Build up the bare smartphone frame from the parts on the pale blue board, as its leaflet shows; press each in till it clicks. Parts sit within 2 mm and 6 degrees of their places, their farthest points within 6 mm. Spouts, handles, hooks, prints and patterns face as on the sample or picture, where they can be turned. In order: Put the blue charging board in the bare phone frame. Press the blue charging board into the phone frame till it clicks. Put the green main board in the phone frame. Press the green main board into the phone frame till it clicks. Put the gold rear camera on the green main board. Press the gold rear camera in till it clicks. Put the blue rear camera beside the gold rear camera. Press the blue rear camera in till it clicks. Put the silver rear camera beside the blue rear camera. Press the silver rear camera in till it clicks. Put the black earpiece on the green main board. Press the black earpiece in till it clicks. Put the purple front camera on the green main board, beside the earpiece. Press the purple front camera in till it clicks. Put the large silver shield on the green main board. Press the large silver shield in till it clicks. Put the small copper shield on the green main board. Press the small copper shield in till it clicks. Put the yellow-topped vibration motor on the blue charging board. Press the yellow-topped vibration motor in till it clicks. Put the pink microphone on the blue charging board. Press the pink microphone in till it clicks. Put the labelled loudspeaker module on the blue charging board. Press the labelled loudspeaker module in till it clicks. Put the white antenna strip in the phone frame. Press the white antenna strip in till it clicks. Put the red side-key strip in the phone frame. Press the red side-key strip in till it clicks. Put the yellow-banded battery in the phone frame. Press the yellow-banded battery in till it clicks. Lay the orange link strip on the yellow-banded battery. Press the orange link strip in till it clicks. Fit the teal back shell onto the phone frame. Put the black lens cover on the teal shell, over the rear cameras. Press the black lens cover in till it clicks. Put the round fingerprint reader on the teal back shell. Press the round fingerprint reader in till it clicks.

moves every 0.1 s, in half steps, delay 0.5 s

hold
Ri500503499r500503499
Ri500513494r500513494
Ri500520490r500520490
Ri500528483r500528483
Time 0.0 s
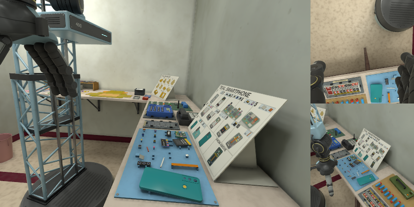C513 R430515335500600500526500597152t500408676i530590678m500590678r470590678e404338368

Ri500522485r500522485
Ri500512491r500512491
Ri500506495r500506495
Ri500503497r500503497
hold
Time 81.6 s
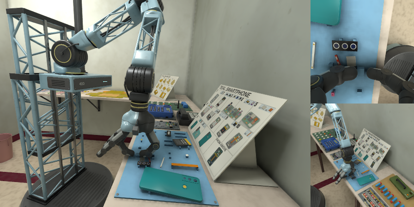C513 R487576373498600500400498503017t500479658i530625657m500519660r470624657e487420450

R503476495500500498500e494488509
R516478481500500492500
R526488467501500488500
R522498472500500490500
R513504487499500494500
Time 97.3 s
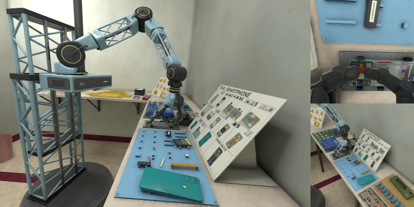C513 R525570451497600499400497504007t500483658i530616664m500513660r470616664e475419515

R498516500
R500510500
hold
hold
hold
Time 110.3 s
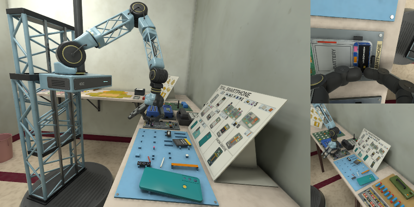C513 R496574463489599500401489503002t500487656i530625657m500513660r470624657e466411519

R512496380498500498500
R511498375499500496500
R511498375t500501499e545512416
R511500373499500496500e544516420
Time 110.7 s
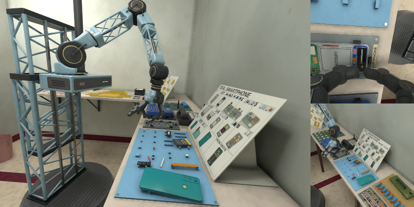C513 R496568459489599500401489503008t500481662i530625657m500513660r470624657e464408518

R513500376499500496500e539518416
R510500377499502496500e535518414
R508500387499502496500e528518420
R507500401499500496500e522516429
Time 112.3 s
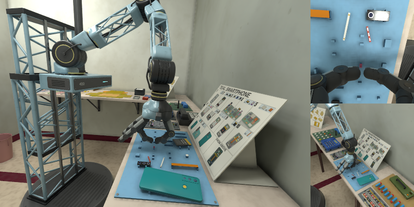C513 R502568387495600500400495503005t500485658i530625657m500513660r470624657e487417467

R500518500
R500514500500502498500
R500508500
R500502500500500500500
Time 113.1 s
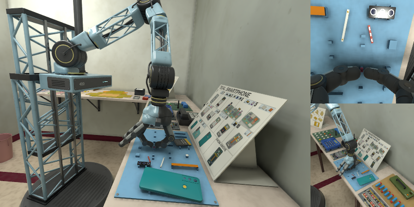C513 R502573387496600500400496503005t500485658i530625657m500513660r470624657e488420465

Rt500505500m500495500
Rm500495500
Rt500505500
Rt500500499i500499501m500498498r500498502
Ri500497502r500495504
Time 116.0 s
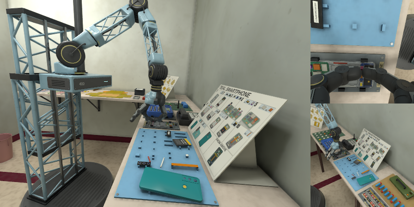C513 R500570451496600499400496504000t500487658i530616664m500509660r470616664e468407510

R496514491
R497514493
R500508498
R500504500
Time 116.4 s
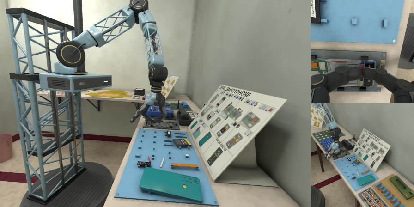C513 R500571452496600500400496503000t500487658i530616664m500509660r470616664e469408510

hold
hold
R499500494
R499500487
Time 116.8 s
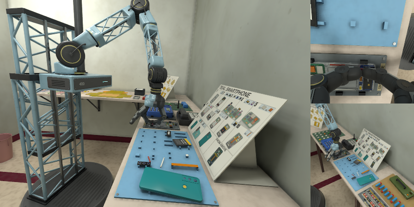C513 R499573451496600500400496503000t500487658i530616664m500509660r470616664e470409508

R498500489
hold
hold
R500500500
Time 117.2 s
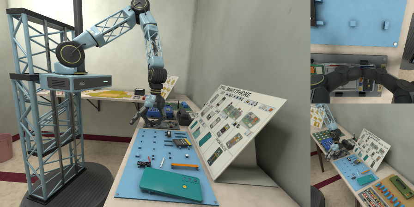C513 R499574451496600500400496503000t500487658i530616664m500509660r470616664e471409508

hold
hold
hold
Rm500499499
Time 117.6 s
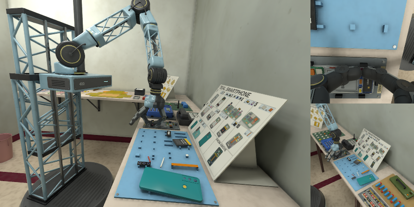C513 R499574449496600500400496503000t500487658i530616664m500509660r470616664e471409507

Rt500501500m500499500
Rt500499500m500501500
hold
Rt500498500m500502500
Rt500498500m500502500
Rt500497500m500502500
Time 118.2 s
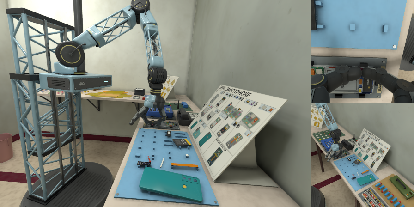C513 R499574449496600500400496503000t500487658i530616664m500509660r470616664e471409507

hold
Rt500499500m500501500
Rt500501500
Rt500501500
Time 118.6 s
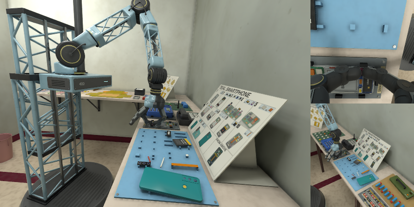C513 R499574449496600500400496503000t500486658i530616664m500510660r470616664e471409507

hold
hold
hold
hold
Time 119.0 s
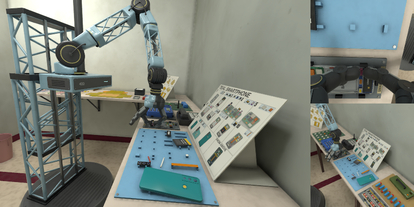C513 R499574449496600500400496503005t500484658i530616664m500512660r470616664e471409507

Rt500503500i500508493m500497500r500509493
Rt500505500m500495500
Rt500505500i500507494
Rt500501499i500503498m500499499r500502498
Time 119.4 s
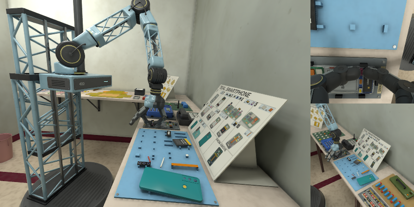C513 R499574449496600500400496503004t500485658i530616664m500512660r470616664e471409507

Ri500498502r500497503
Ri500494505r500494505
Ri500495504m500499499r500493505
Rt500502499i500495504r500497503
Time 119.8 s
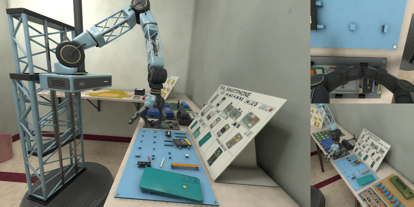C513 R499574449496600500400496503000t500487659i530623658m500509660r470623658e471409507

Ri500496503r500497502
hold
R498496498i500498502r500500499
R498492498r500505496
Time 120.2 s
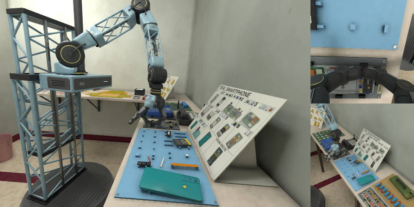C513 R499574449496600500400496503000t500486658i530621660m500509660r470620661e471409507

R499492504496500499500i500499501
R500496510494500501500
R501498513494500501500m500498499
R502500509494498501500
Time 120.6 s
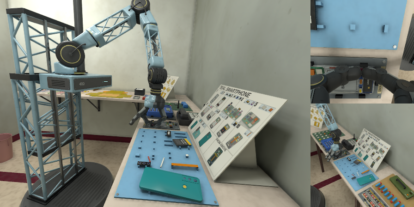C513 R499574449496600500400496503000t500486658i530617663m500509659r470613667e471409507

hold
hold
hold
R500502500
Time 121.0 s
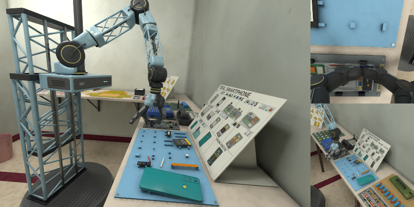C513 R499573450496600498400496503000t500487658i530616665m500509660r470616664e470409510

R500504500
R500506500
hold
hold
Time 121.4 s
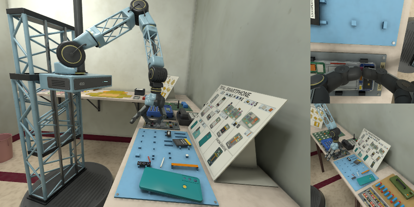C513 R499573451495600495400496503000t500487658i530615665m500509660r470616664e468409513

hold
Rt500501500m500499500r500502499
Rt500500499m500499500r500501500
Rt500499500m500501500
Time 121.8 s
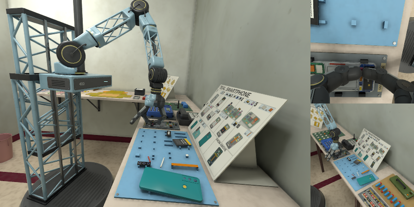C513 R499573451495600495400495503000t500487658i530615665m500509660r470616664e469410513

hold
Rt500498500i500503498m500503500r500502499
Ri500506495m500503500r500505495
Ri500507494r500507494
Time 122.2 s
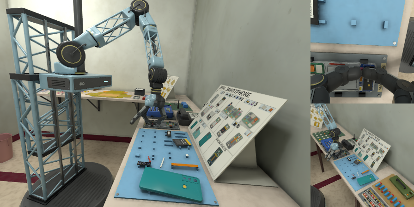C513 R499574451495600495400496503000t500487658i530615665m500509660r470617664e469410513

Rm500502500
Rr500504497
Ri500505496
hold
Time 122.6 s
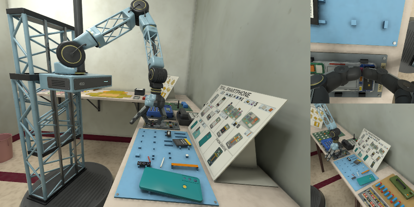C513 R499574451495600495400496503001t500486658i530616664m500510660r470617664e469410513

Ri500505496
hold
R500498500i500501499r500501499
R500492500i500501499
R496490499502500502500
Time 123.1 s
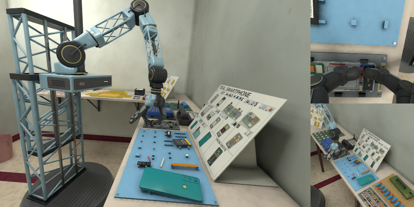C513 R499574451495600495400496503005t500485658i530620661m500513660r470624657e469410513

R490494500503500505500
R486498499507500508500
R482498500508502510500
R485502501506502510500
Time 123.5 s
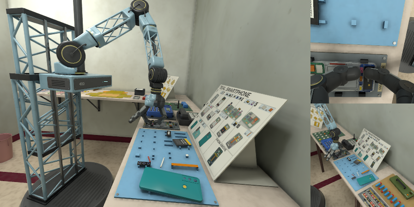C513 R499573451495600495400496503005t500485658i530623658m500513660r470624658e469410513

R492508500
R498510500
R500510498
R500512500
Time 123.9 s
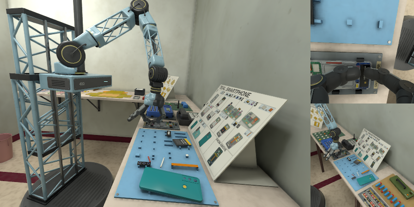C513 R497572451491600498400491503005t500485658i530623658m500513660r470624658e469409512

R498516500
R498516500t500498503
Rt500497504
Rt500496505
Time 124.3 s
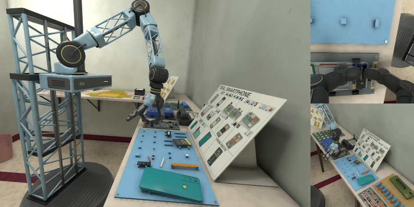C513 R496573452488599500401488503004t500485657i530623658m500513660r470624658e471411512

Rt500495506
Rt500495507
R496506501t500489507m500504500
R496494501t500485507m500507500
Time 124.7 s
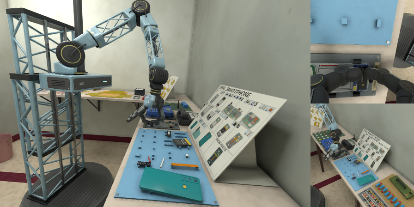C513 R496574452489599500401489503003t500487654i530623658m500513660r470624658e471412511

R501480494t500484507
R511464486t500486505
R525460469500502498500t500497500
R545470446499506496500t500504497e513500478
R559484429499506494500e530516468
R564494424499506494500t500505497
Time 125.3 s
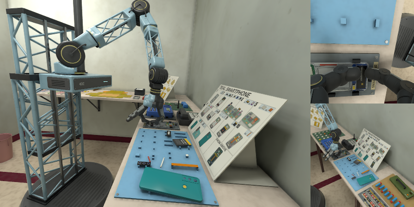C513 R495573452489599500401489503010t500483657i530623658m500516660r470624658e471411511

R559498425499508494500t500503499
R556500430499508494500
R547506443499506494500
R536510457
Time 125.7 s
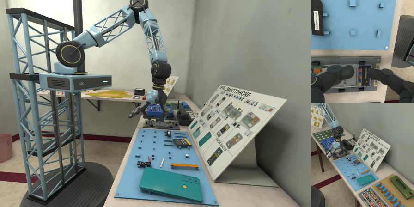C513 R501566445490600500401490505024t500473660i530623658m500520660r470624658e470408508

R522512472499502496500
R511512486
R505508495
hold
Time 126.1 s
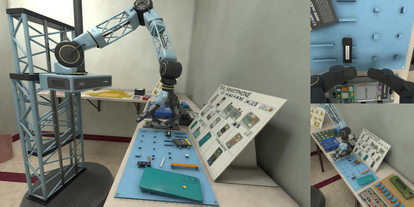C513 R513565430494600500401494510019t500477658i530623658m500520660r470624658e478414499

hold
hold
R500510500
R500520502
